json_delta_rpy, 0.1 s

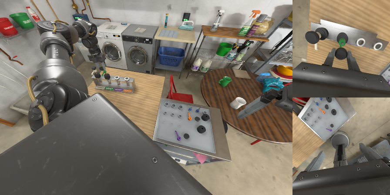R 367 -123 1359, 0 0 -100, 0 -100 0, 110. L 368 774 1096, 0 0 -100, 55 -84 1, 36. Base. Head 42 53. Camera 105 50 1591, 45 40 -80, 66 -75 0

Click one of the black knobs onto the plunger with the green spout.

{"left": {"position": {"x": 4.5, "y": 3.4, "z": -1.3}, "grip": 0.24}}
